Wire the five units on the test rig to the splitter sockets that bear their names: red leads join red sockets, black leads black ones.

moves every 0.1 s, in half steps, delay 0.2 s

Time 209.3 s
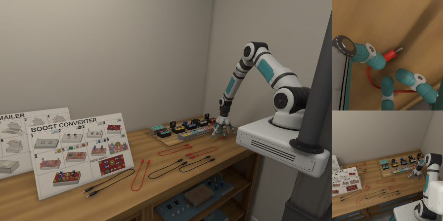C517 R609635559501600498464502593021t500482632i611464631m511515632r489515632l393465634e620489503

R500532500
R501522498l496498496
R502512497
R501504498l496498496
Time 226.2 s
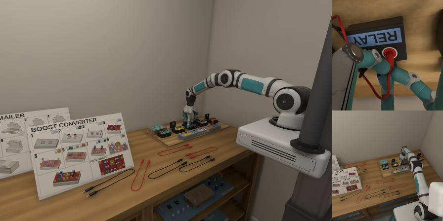C517 R552627602501599516411494546003t500491632i599468639m506509632r495506633l399467639e594527509

hold
R503532495t500512492i497501502m492489492r507491492
R502518497t500513492i497501502l503501502
R502504497r507491491l504501502
R501500498498500499500t500507494i503499498m495493494r504495494l499499499
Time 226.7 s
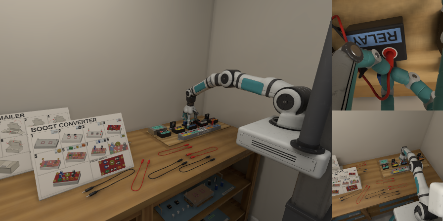C517 R552627602501599516411494546003t500491632i595469642m506509632r495506633l403469641e594527509

R498500499t500497498i512496492m501500498r498503497l489496492
R498496499t500489500i514495490m505506499r494509499l487496491
R499488497t500498501i514495490m500500501r499502500l488496491
R501480498t500497502i510497492m502502502r498503502l491497493
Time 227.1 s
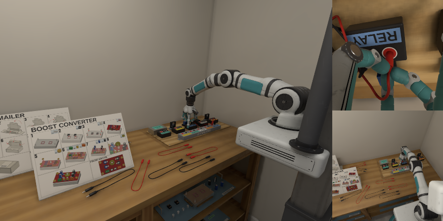C517 R552627602502599514411495546004t500490631i600467639m506509631r494507632l399467639e594526509

R504476498t500497501m502503501r498503501l493498495
R504468498t500492500m505506500r495507500
R501456498t500490500m506509500r493509500
R501450498t500489500m507510500r492510500
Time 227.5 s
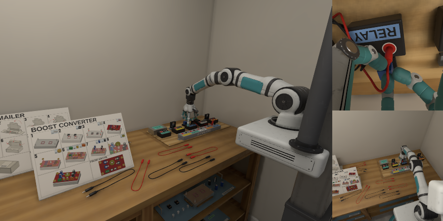C517 R552623602502599515411495546015t500484633i613463629m509512633r491512633l387463629e594524508

R501450498t500489500m507510500r492511500
R504462498t500491501m506508501r494508501
R502476497t500495501
R501490498r499502501
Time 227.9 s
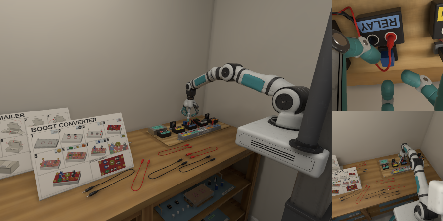C517 R552613602502599515411495546042t500471633i613463629m517523632r483524633l388464630e595518507

hold
hold
hold
B500497500
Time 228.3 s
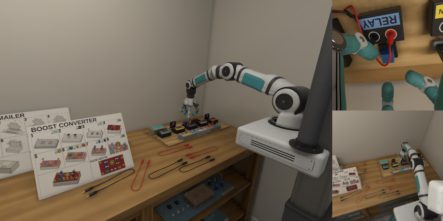C517 R552611602502599515411495546050t500467634i613463629m519527633r481527634l388464630e595516507

B500487500
B501472500
B501458501
B501447501
B501441501
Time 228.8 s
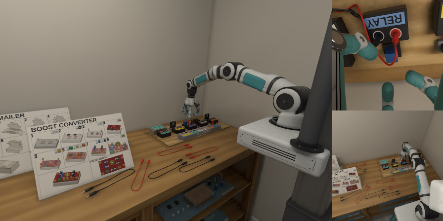C517 R555611605502599515411495546050t500467634i613463629m519527633r481527634l388464631e599516510

R502496497 B501439500
B501442500
B501448501
B501457501
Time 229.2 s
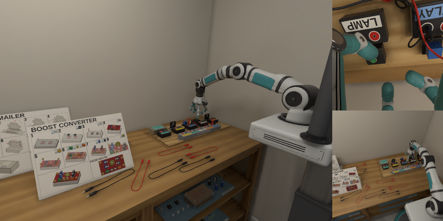C517 R575611621502599515411495546050t500467634i613463629m519527633r481527634l388464631e618516525

B501468500
B501483500
hold
hold
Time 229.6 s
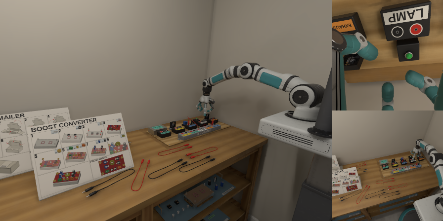C517 R590611633502599514411495546050t500467634i613463629m519527633r481527634l388464631e633516537

hold
hold
hold
hold
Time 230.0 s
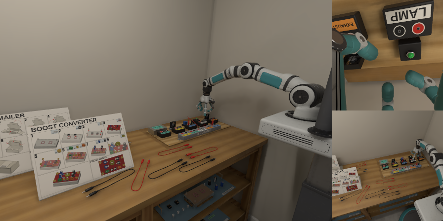C517 R590611633502599515411495545050t500467634i613463629m519527633r481527634l388464631e633516538

hold
hold
R495498482500492500500t500502499m499498499r501498499
R488500465499484497500t500505499m497495499r503495499
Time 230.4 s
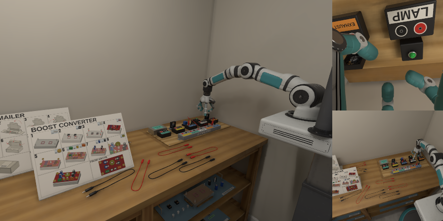C517 R590611633502599515411495546050t500467634i613463629m519527633r481527634l388464631e634516538

R475498437498470496500t500509499m495493499r505493499
R466502412496456495500t500510499m493491499r506491499
R460502395497448493500m495494500r504494500
R458502391497446493500t500506500r503496500
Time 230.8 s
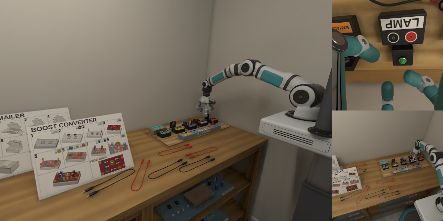C517 R588612626502599514406497534041t500472633i613463629m517523633r483523633l388464631e632509535

R456502390496446492500t500501500m500500499r501500500
R458504391495446494500t500504498i499500501m498497498r502497498l500500499
R458504391496444495500t500501500i499500500m499499500r501499500l499499499
R458502391496444495500t500502499m499499500r501498499
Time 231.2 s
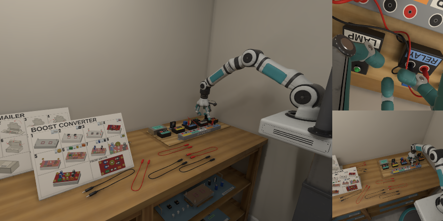C517 R578612603501599513400502496026t500480633i613463629m513517632r487518633l388464631e628496525

R457502389496446495500t500506496i498501502m497496497r504495496l500500499
R456504390496446495500t500499500i502499498m500500501r500500501l498500498
R458508391496444495500t500503499i502499498m498497499r502497499l500501500
R458510391493444496500t500497503i504499496m501501502r499501502l497499498
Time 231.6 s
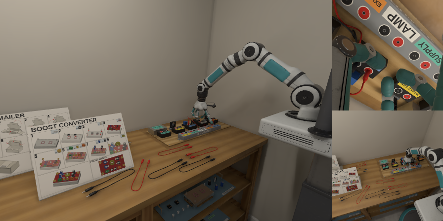C517 R569614580501599511411506456021t500483631i609464633m511516631r489515631l389464631e623488514

R458514394495446497500t500498502
R458520394495446497500
R459522393497446498500i503499497
R459522393497446498500
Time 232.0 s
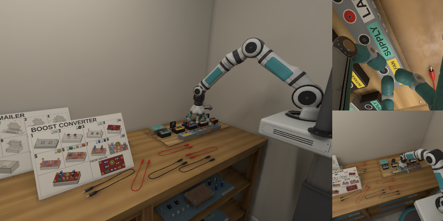C517 R559616557500600509436507423020t500483632i610464632m511515632r490514632l387464629e618484505

R459522393497446498500
R458522394497446498500
R458522394497446498500
R459522393497448498500
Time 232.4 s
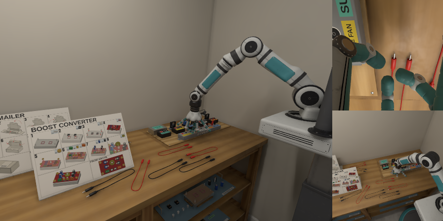C517 R550621533500600507472506404021t500481632i610464632m511515632r489515632l387463629e611484495

R458520394496448499500
R458520394496446499500
R458522394496446499500
R458522394497446501500
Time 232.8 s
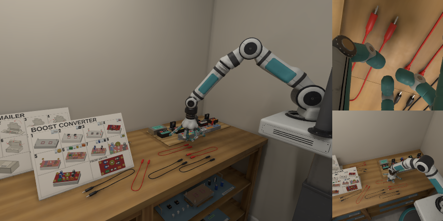C517 R540627510500600505512505401021t500481632i610464632m511515632r489515632l387463629e604487485

R462522399497448501500
R467522410497454501500
R476520435497468501500
R485514461499480502500
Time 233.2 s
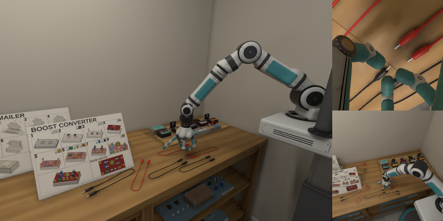C517 R531632488499600503550503413021t500481632i610464632m511515632r489515632l387463629e598492475

R495506482
hold
hold
hold
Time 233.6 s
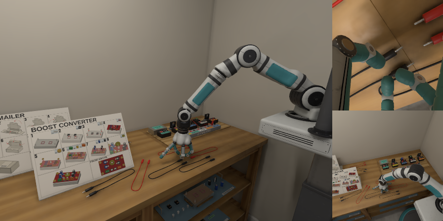C517 R527635478499600502564502423021t500481632i610464632m511515632r489515632l387463629e595496470

hold
hold
R503496502
hold
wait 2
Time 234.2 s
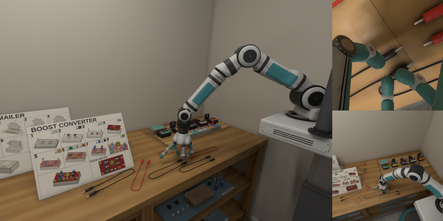C517 R527635478499600502564502423021t500481632i610464632m511515632r489515632l387463629e595496470

R503516499500504500500
R503532499500508500500
R502538501500508500500
R502532501500506500500
R503522499
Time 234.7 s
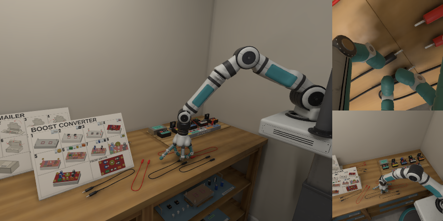C517 R527639478499600502562502421021t500481632i610464632m511515632r489515632l387463629e594499470

R503510499
R504504498
Rm500501501r500501501
hold
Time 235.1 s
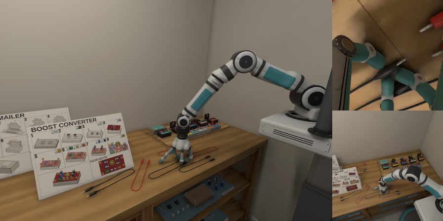C517 R527644478499600501560502420021t500481632i610464632m511514632r489515632l387463629e592502470

Rt500502500m499500501r501500501
Rt500505500m497497501r503497501
hold
Rt500505500m497497500r503497500
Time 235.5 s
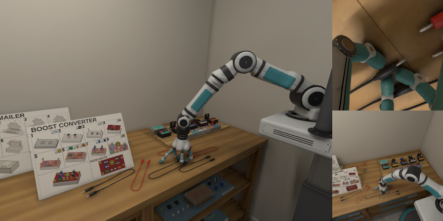C517 R527644478499600501560502420020t500482632i610464632m511514632r489514632l387463629e592503470

Rt500505500m497496500r503496500
Rt500499500m497496500r499500500
Rt500501499i502499498m499499499r500499499l502501502
Rt500502498i499500500l504501504
R502500501i498500501r501499499l505502505
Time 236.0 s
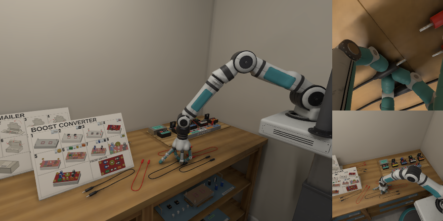C517 R527644478499600501560502420011t500487633i610464632m508511633r492511633l387463629e592502470

Rt500502499i498501502l505502504
Rl503501503
hold
Ri499500500l504501503
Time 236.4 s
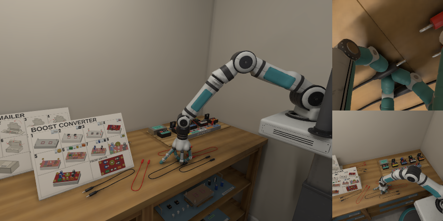C517 R527644478499600502560502420011t500487632i607465634m508511632r492512632l391465633e592503470

Ri499500501l503501502
R503496499
R504488501i496501503l504501503
R506470502i499500501m500498499l505502504
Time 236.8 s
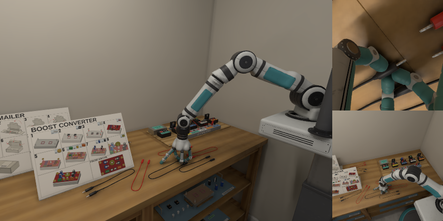C517 R527644478499600502560502420012t500487632i608465634m508511632r492512632l392465634e592503470

R507448507500504500500
R519432525500510500500i499500500l503501502
R535426548501516498500i500500499
R550436573503524499500
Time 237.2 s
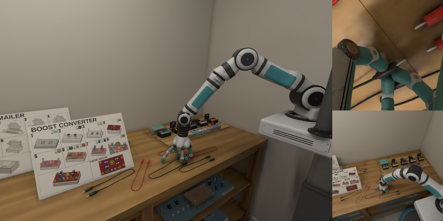C517 R527639479499600502559502419012t500487632i606465635m508511632r492512632l397467637e594498470

R560450589503532499500i497501502
R566466598503536499500
R567478601504536498500
R568486602506536499500
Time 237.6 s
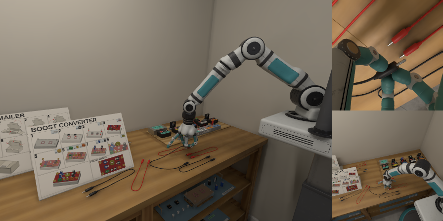C517 R537626493499600503544503410012t500487633i605466635m508511632r492512632l399467638e603486477

R570490603506536499500
R572492604504536501500
R570492603504536501500
R570492603506536499500
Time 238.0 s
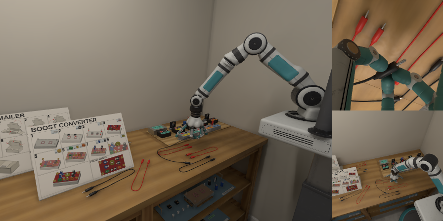C517 R551622515501600506518505402012t500487633i602467638m508511632r492512632l399467638e610481487

R570494603506536499500
R570492603506536502500
R570492603506536502500
R570492603506536502500
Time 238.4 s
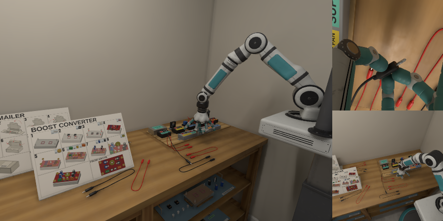C517 R565621538503600508491508401012t500487633i602467638m508511632r492512632l399467638e618479498

R570492603506536502500
R568496602506536502500
R565502597506534502500
R554524578504528501500
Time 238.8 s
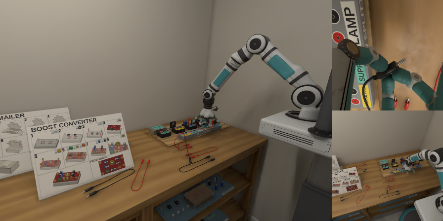C517 R580620561503599511465511407012t500487633i601467638m508511632r492512632l399467638e625480508

R539544556504520501500
R521552529
R508544510
R501534498502500501500
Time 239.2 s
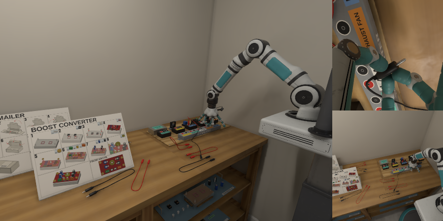C517 R591625578505599513446513417012t500487633i601467638m508511632r492512632l399467638e629486517

R502526497m500499499r499498499
R501520498
R501518498
R502516497
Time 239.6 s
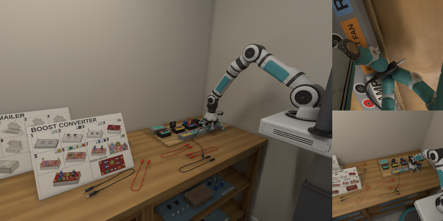C517 R592633579505599513445514417012t500487633i601467638m508511632r492512632l399467638e627491521

R504518493
R506524495t500502498r499501502
R509526494m499499500r501501502
R510522492
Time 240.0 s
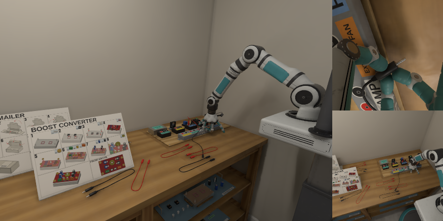C517 R591635579503599514445513417011t500486633i601467638m508511632r492509629l399467638e627492522

R511512491
R506468495t500502499m499499499r500498500
R504434491501502498500
R487414487501506498500
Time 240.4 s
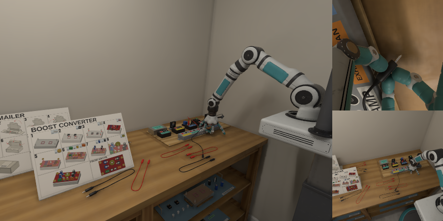C517 R592638578504599513445513417011t500487632i601467638m508511632r493511632l399467638e626493522

R462410489500512500500
R429424488502520501500
R404446485502528501500t500501501r501498498
R387472481502532501500
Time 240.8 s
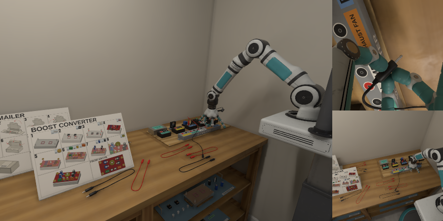C517 R589622576505599514442514420011t500486632i601467638m508511632r492511632l399467638e629483515

R381490480502534504500
R379504478502534504500
R381512480503534502500
R384522479503534502500
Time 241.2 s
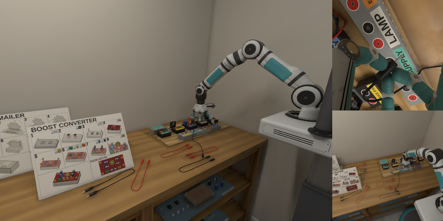C517 R565615572507599514425515436011t500486634i601467638m508511632r493511631l399467638e619487510

R388532480504534505500t500502498m500499500
R403546483504528505500
R424554487502522504500
R456550494501514503500
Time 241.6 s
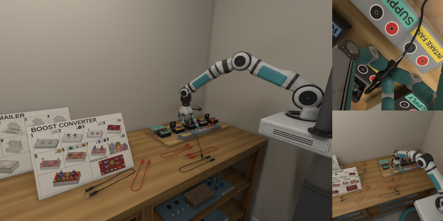C517 R540620567510599514411515457011t500486634i601467638m508511632r493511631l399467638e606504508

R482540498
R498530499
R503522495502500501500
R506512492502500501500
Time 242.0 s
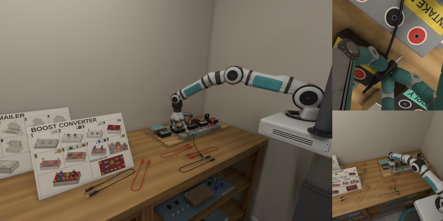C517 R528631565510599514406514468011t500486633i601467638m508511633r493511631l399467638e599522508

R507500486
R510492482t500503498r500499500
R510488482
R508488484
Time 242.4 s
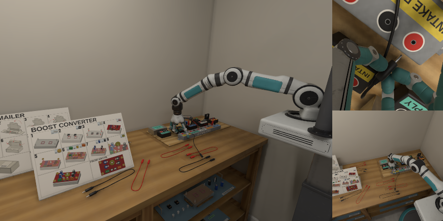C517 R529634564510598515406514468011t500486633i601467638m508511633r493511631l399467638e599522507

R508488484
R506482492
R504476498
R508472503m499499499r501498499
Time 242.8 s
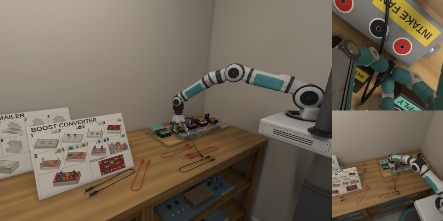C517 R530632560510598515406514468010t500488632i601467638m508511633r492511632l399467638e599517506

R514464507
R536454522501504503500
R559448538502506504500
R582452551502508504500
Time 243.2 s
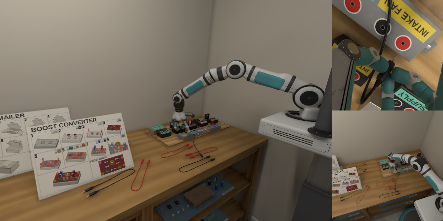C517 R531627561510598515406514468010t500488632i601467638m508510632r492511632l399467638e600512506

R593464558504508505500
R600476563504508505500
R602484564504508505500
R602488564504510505500
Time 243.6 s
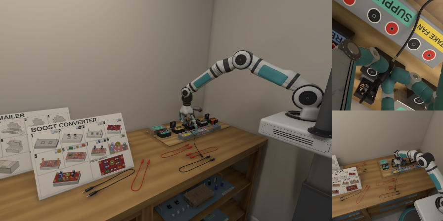C517 R546617571507598516404511473010t500488632i601467638m508510632r492511632l399467638e610498509

R595490560504510505500
R561492539
R523496513
hold
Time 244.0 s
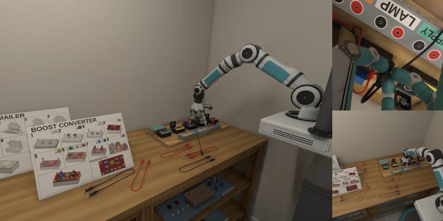C517 R567615585504598518402508480010t500488632i601467638m508510632r492511632l399467638e621491515

hold
hold
hold
R544494528501504503500
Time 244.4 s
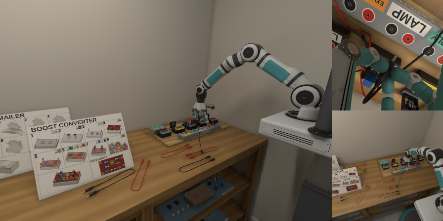C517 R570615587504598519402508480010t500488632i601467638m508510632r492511632l399467638e622490516

R585492553504508505500
R602494564503508507500
R588502555503508507500
R561516539
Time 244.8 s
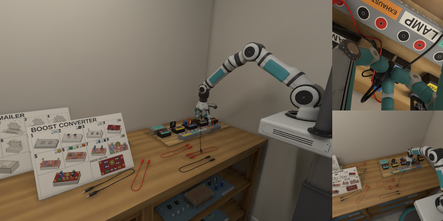C517 R578614592503598520402506483010t500488632i601467638m508510632r492511632l399467638e627488518

R536532522502504501500
R516544508
R506546502
R503536499
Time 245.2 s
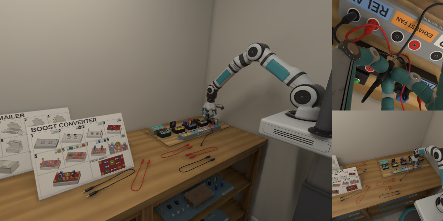C517 R591618601501598521401503487010t500488632i601467638m508510632r492511632l399467638e633489523

R503522499
R501508498
R501502498
hold
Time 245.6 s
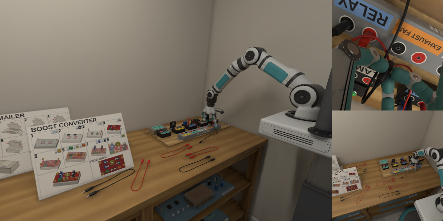C517 R592626602501598521401504488010t500488632i601467638m508510632r492511632l399467638e631494526

hold
R507504497501498503500
R509508497499498504500
R508512496499500504500
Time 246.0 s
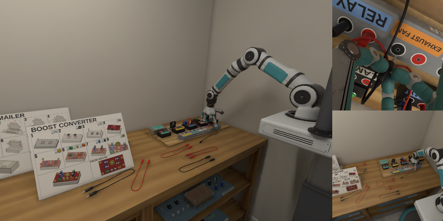C517 R592626602501598521401503487010t500488632i601467638m508510632r492511632l399467638e631494526

R503512495
R502508497
R502502497
R502500494
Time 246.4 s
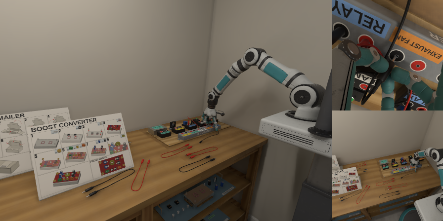C517 R593629601498598521401501487010t500488632i601467638m507510632r492511632l399467638e632495527

R503500492
R502498489499500502500
R502500489495500504500
R502500489492500504500
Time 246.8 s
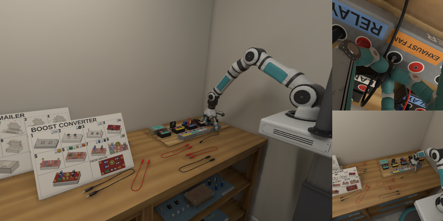C517 R593630600498598521401501487010t500488632i601467638m507510632r492511632l399467638e632495527

R502502489491498506500
R504500491493498507500
R503500492494500505500
hold
